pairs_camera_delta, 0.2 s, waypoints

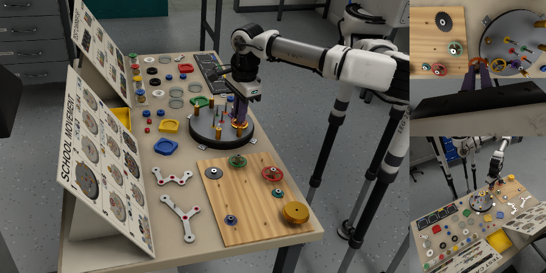R 96 -58 1035, -4 79 61, -44 -56 70, 12. Base. Camera 702, 4 -79 -61

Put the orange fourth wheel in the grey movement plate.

position x=-10 y=-37 z=+47 rotation rx=+0.0 ry=+0.7 rz=+0.7 grip=-12 | base forward=+0 left=+0 turn_left=+0.0
